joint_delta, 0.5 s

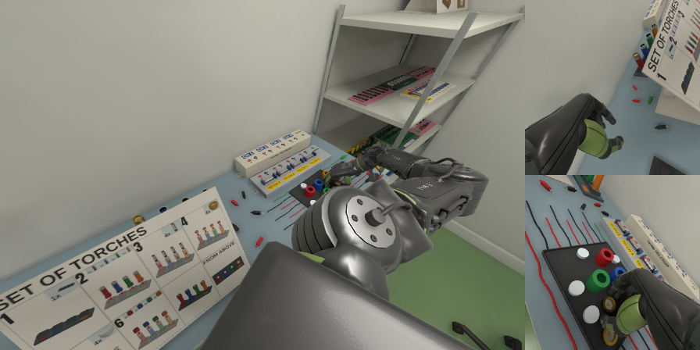R joints 109 127 -127 61 -48 62 88, 79 -692 21, 0 2 -100, 98 18 0, 36, tips 15 21 124, 23 72 125, 6 72 125, -10 40 66, -22 39 60. L joints 97 48 -97 84 113 -56 -31, 556 193 232, 0 0 -100, -50 87 0, 13, tips 15 -27 124, 15 -66 125, 7 -44 74, -10 -40 66, -21 -39 60. Torso joints 470. Base. Head -59 44. Camera 63 -73 622, 37 -62 -70, -86 -51 0

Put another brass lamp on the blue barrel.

R506498493494501499496491t500505500i500496500m500495500r500500500l501500499 L500500500500500500500499t500500500i499500500m500500500r500500500l500500500 B500500500 E501500
